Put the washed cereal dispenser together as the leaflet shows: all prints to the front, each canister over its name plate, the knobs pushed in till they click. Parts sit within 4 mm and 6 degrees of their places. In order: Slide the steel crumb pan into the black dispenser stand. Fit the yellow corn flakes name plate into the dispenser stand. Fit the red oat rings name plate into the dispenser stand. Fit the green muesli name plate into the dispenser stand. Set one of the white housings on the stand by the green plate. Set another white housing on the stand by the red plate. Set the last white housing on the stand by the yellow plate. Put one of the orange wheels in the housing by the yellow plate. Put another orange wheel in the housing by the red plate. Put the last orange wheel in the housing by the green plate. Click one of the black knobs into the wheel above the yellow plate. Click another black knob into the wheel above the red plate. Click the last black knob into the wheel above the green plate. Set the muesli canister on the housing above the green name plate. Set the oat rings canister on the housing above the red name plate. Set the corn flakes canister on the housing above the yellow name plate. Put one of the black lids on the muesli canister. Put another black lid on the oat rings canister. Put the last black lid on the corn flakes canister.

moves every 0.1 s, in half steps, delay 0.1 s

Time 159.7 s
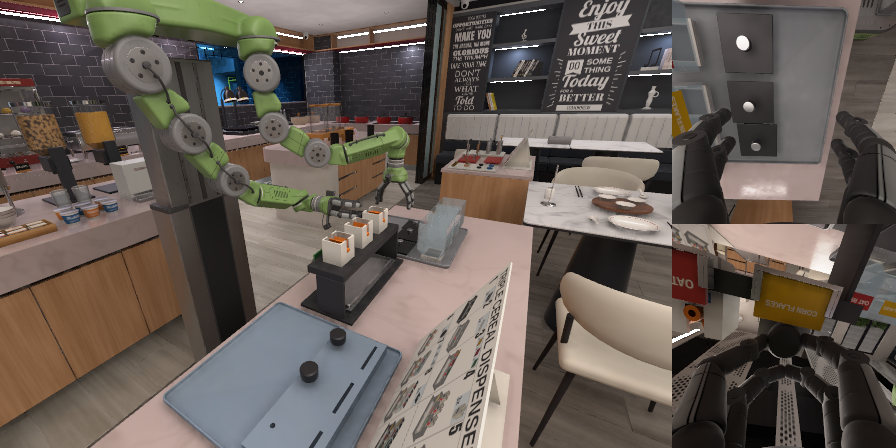C523 R519588493585499447552525582030t519478646i518524646m482505640r482496640e419553477 L558601546500600500416500554118t518566647i518433647m482433647r482567647e482546534

R514500489
hold
R509504492499500503500
R498504497
R485502502500500500500
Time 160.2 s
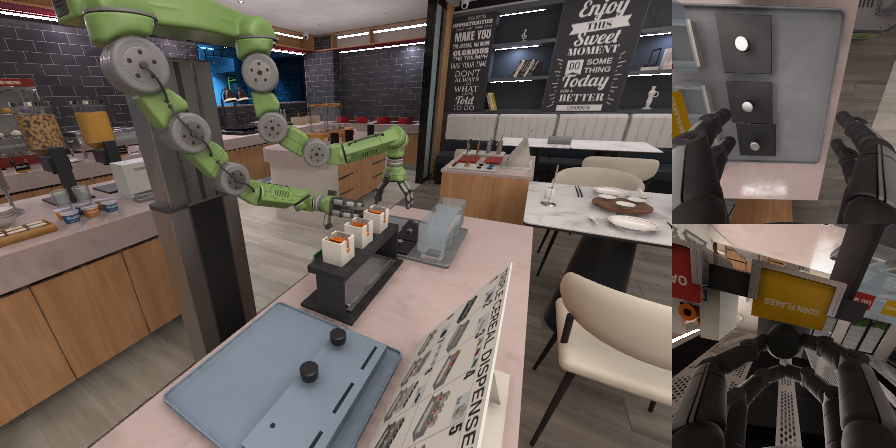C523 R520588493584500447552525582030t519477646i518524646m482505640r482496640e420553477 L558601546500600500416500554118t518566647i518433647m482433647r482567647e482546535

R488500503
hold
R493498500
hold
hold
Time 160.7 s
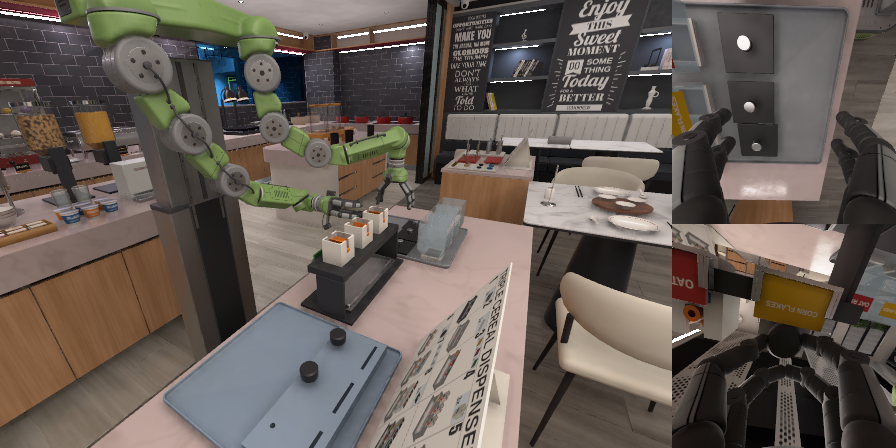C523 R518589493584500446552526582030t519477646i518524646m482505640r482496640e418554476 L559601546500600500416500554118t518566647i518433647m482433647r482567647e482546534

hold
hold
hold
hold
R496498498
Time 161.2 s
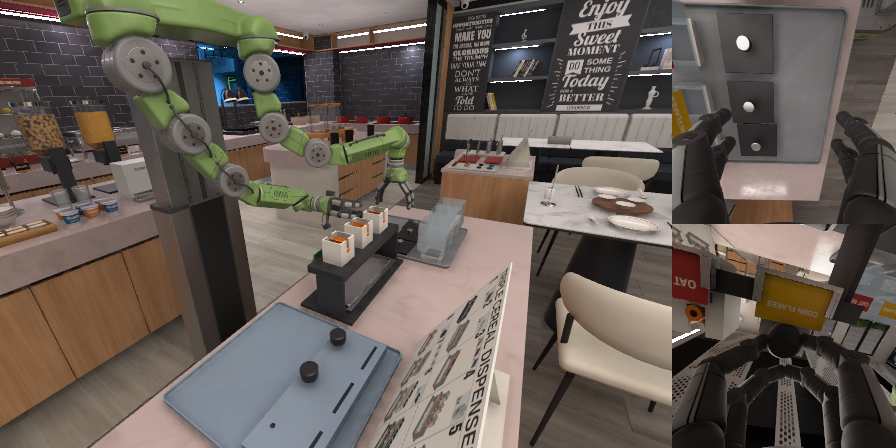C523 R518589493584500446552526582030t519477646i518524646m482505640r482496640e418554476 L559601546500600500416500554118t518566647i518433647m482433647r482567647e482546534

hold
hold
hold
R498498501t499534483i501452472
R501498502499500498500
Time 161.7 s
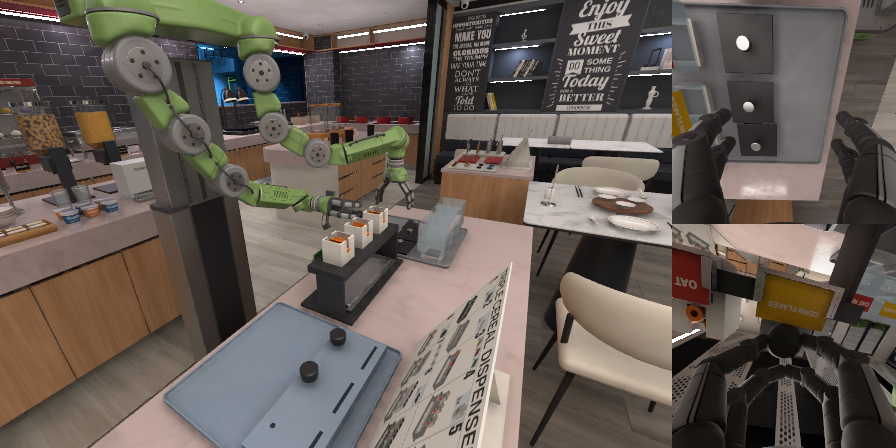C523 R518589493584500446552526582030t519477646i518524646m482505640r482496640e418554476 L558601546500600500416500554118t518566647i518433647m482433647r482567647e482546535

R507498496
R511498491i501452471
R514500489i501452471
R518502484i501452472
R516502485
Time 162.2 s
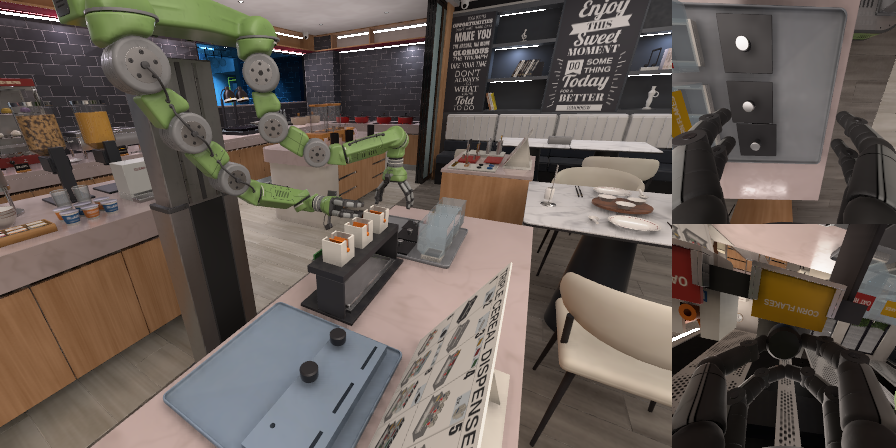C523 R520588492585499447552525582030t518477646i518524646m482505640r482496640e420553477 L558601546500600500416500554118t518566647i518433647m482433647r482567647e482546535

R511504488
R498504497
R485504502
R485502502
hold
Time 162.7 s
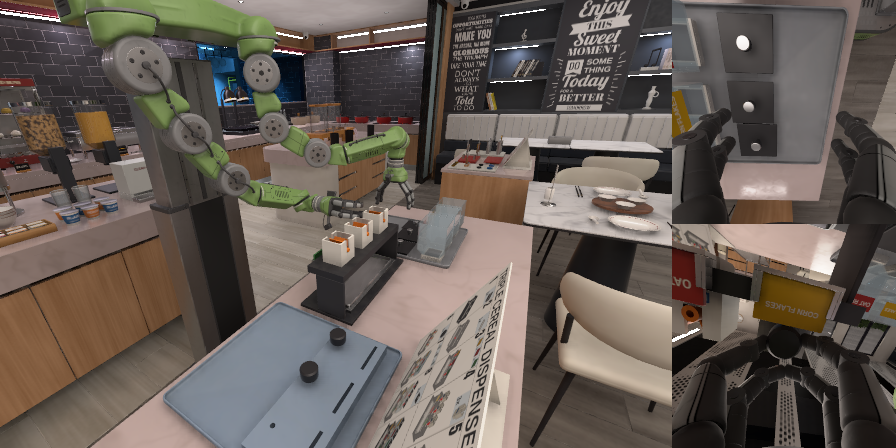C523 R519589493584499446552526582030t518477646i518524646m482505640r482496640e418553476 L559601545500600500416500554118t518566647i518433647m482433647r482567647e482546534

hold
hold
hold
hold
hold
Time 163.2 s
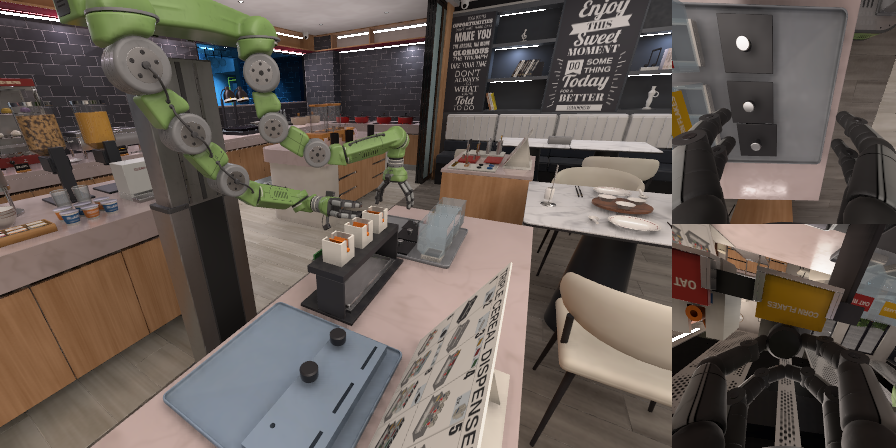C523 R518589493584499446552526582031t518477646i518524646m482505640r482496640e418554477 L558601546500600500416500554118t518566647i518433647m482433647r482567647e482546534

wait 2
Rt500525489i500463483m500481489r500519489
Rt500508498i500488497m500494498r500506498
R496498500t500499500i500500501m500501500r500499500
Rt500499500i500501500
Rt500498499i500501499m500501499r500499499
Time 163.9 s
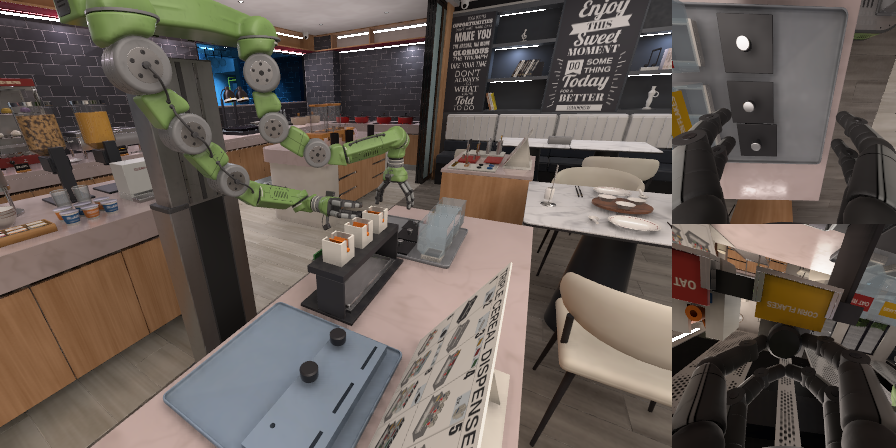C523 R518589493585499447552526582034t518475646i518526647m482507641r482494641e418554477 L558601546500600500416500554118t518566647i518433647m482433647r482567647e482546535

Rt500498500i500501500m500501500r500498500
Rt500494500i500505499m500510502r500490502
Rt500489501i500511500m500521505r500478505
Rt500489500i500511500m500524505r500475505
Rt500494500i500506500m500519503r500480503
Rm500511502r500488502
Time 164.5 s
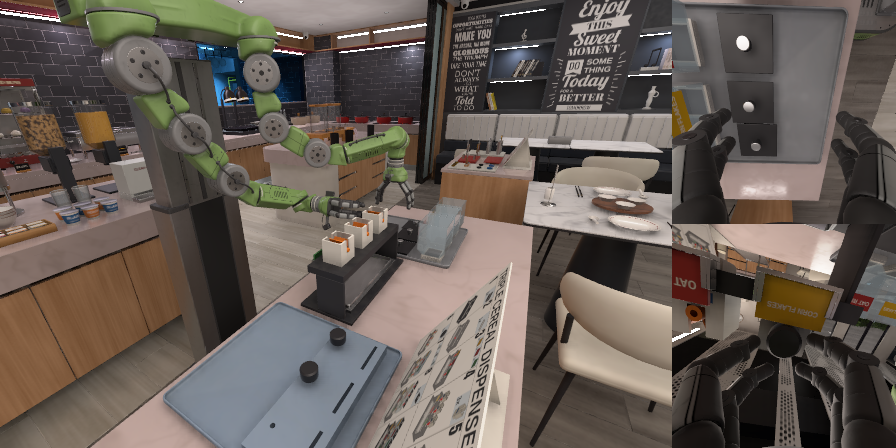C523 R518589493584499446552526582057t518463647i518536647m482528646r482472646e418554477 L558601546500600500416500554118t518566647i518433647m482433647r482567647e482546535

Rm500506501r500494501
R494498502
R480498510
R464496511503500501500
R449490483509500511500m500501500
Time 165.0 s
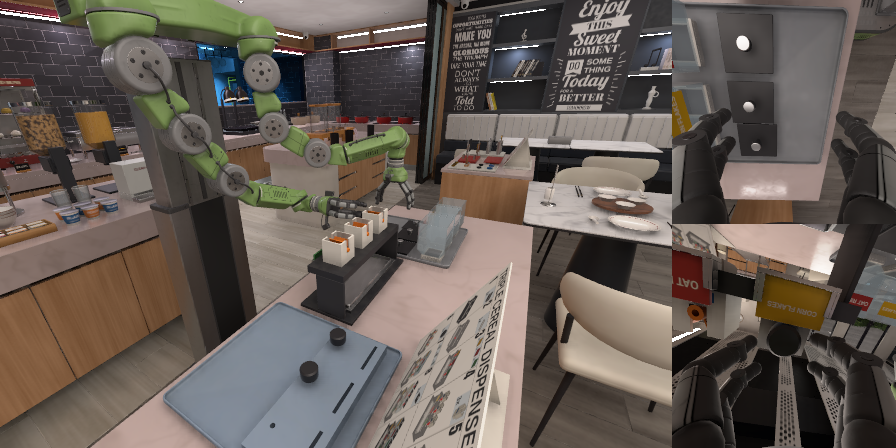C523 R517589494584499447552526582058t518463646i518537647m482536647r482464647e417554477 L559601546500600500416500554118t518566647i518433647m482433647r482567647e482546535

R441482448514500522500
R444476419517500527500
R453474404518502529500
R457474399519502530500
R461476401519502530500
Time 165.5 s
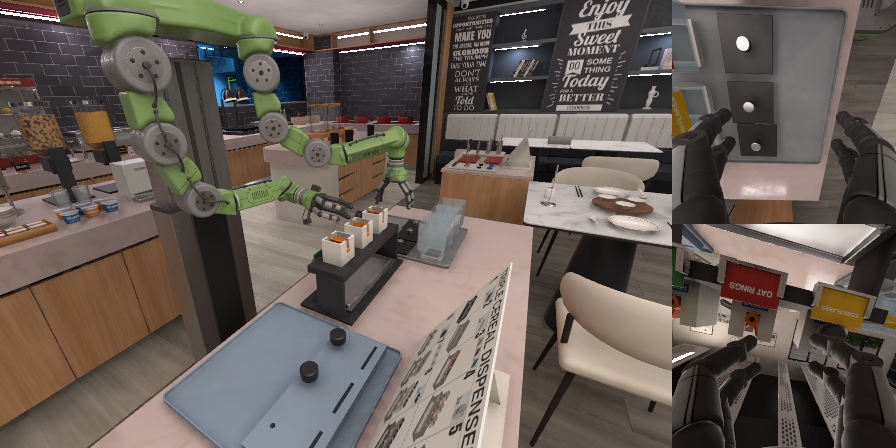C523 R502584477582526449546524586058t518463646i518537647m482537647r482464647e396563452 L558601545500600500416500554118t518566647i518433647m482433647r482567647e482546535

R462476399520502532500
R465474397520502532500
R467474395519502530500
R470476393519502530500
R475476393518502531500
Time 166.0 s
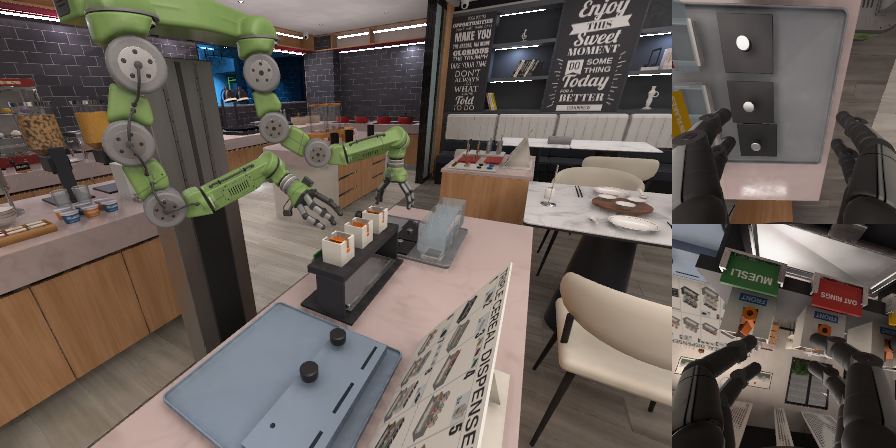C523 R494579453571555456540520590058t518463646i518537647m482537647r482464647e384562442 L558601546500600500416500554118t518566647i518433647m482433647r482567647e482546535

R479476392518502531500
R482478393519502530500
R485478391518502529500
R489478389516502530500
R492478389516502530500
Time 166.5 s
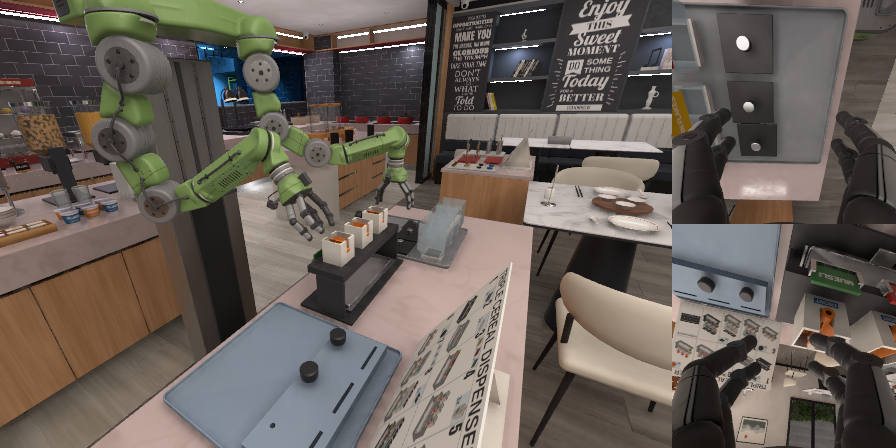C523 R488574425552579468534514593058t518463646i518537647m482537647r482464647e387559445 L558601546500600500416500554118t518566647i518433647m482433647r482567647e482546535

R496480389516502530500
R499480387516502530500
R502480387516502530500
R502480387516502530500
R500484388516502530500
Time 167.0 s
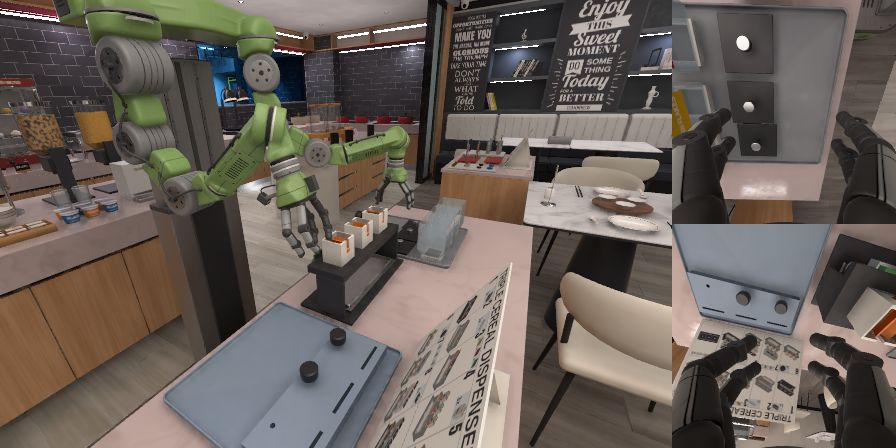C523 R487569395528594483531508595058t518463646i518537647m482537647r482464647e410550435 L558601546500600500416500554118t518566647i518433647m482433647r482567647e482546535

R500496391517502527500
R500520398515500524500
R498548411511500521500
R498576437508500516500e528482459 Le502502499
R499596465504500510500
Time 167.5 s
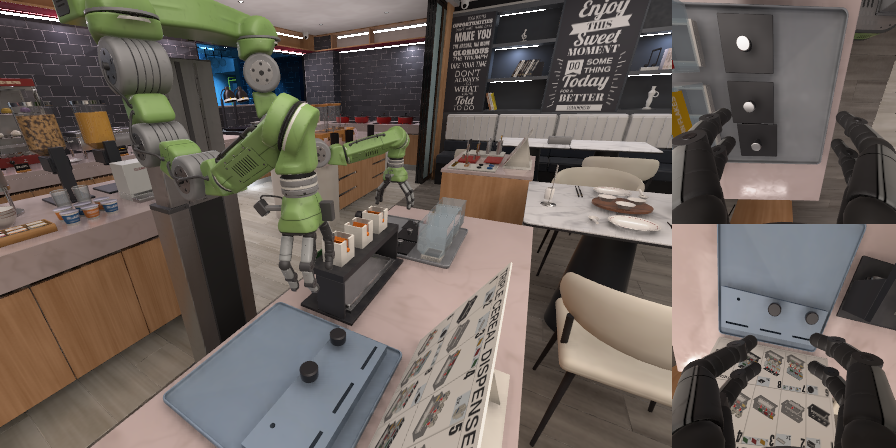C523 R488573368504600498531500595058t518463646i518537647m482537647r482464647e427535415 L558601546500600500416500554118t518566647i518433647m482433647r482567647e482546535

R499608487
R497612499
R498612504
R499606503
R499590503
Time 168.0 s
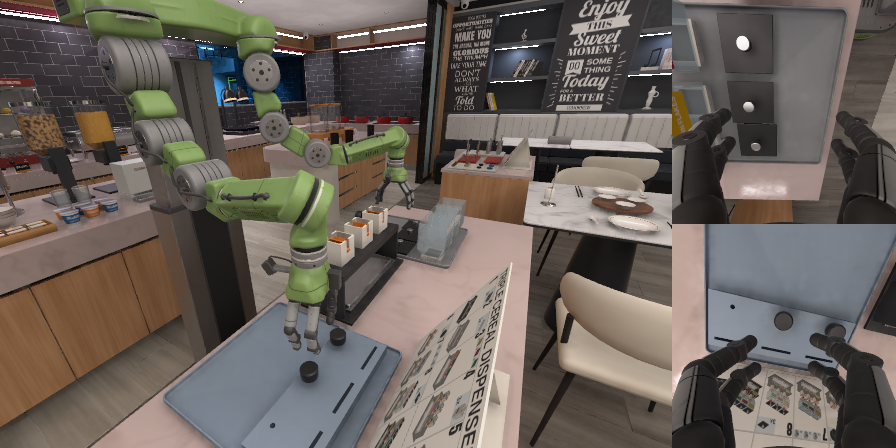C523 R487603363499600501531500595058t518463646i518537647m482537647r482464647e429542412 L558601546500600500416500554118t518566647i518433647m482433647r482567647e482546535

R499570503
R499538503
hold
R498500504
hold
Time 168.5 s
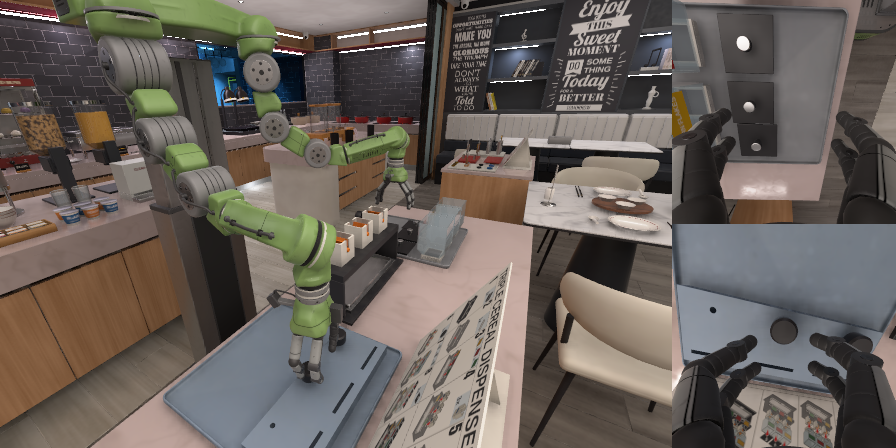C523 R488615363500600500531500595058t518463646i518537647m482537647r482464647e429543412 L558601546500600500416500554118t518566647i518433647m482433647r482567647e482546535

hold
hold
R500500500
hold
R498500501
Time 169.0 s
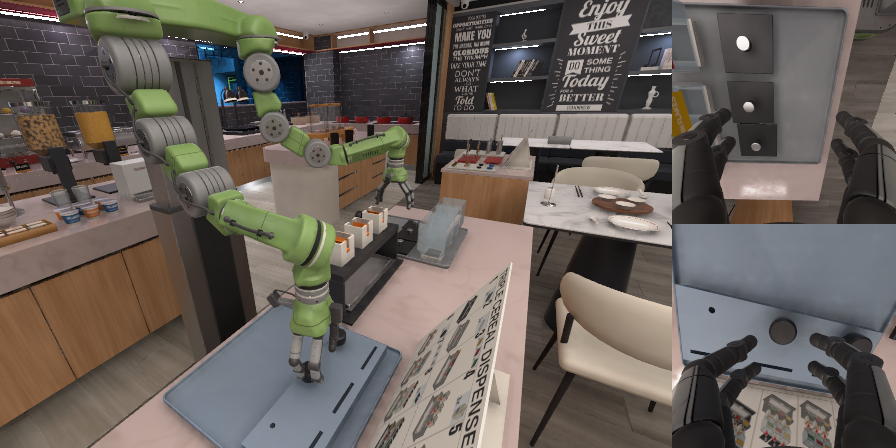C523 R488615363500600500531500595058t518463646i518537647m482537647r482464647e429544413 L558601546500600500416500554118t518566647i518433647m482433647r482567647e482546535

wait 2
R497502502i500499500m500499500r500501500
R496516500t501506500i500494500m500494500r500506500
R496532498t501512500i500488500m500488500r500512500
R496538498t500512500i500488500m500488500r500512500
R496536500t500502500i500498500m500498500r500502500
